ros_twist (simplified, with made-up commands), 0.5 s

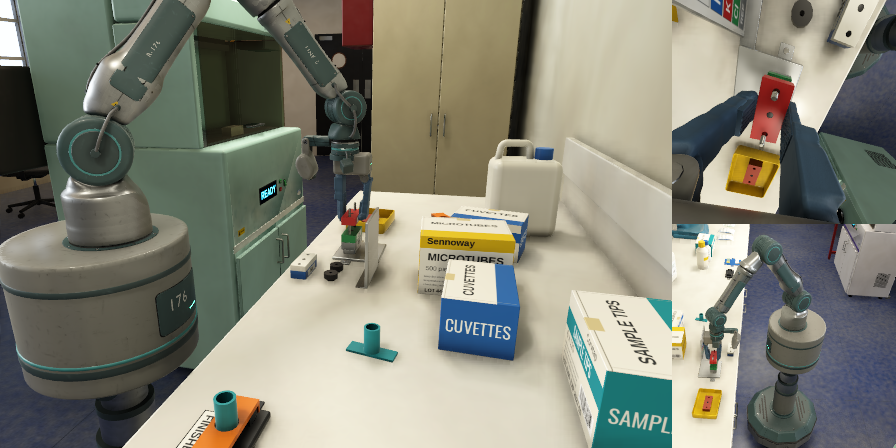R 458 265 93, 0 0 -100, -100 8 0, 33. Camera 626 -776 399, -17 94 -30, 98 18 -1

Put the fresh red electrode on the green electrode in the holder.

twist: {linear: {x: 0.000, y: -0.001, z: -0.040}, angular: {x: 0.00, y: 0.00, z: 0.00}}
gripper: {position: 0.024}
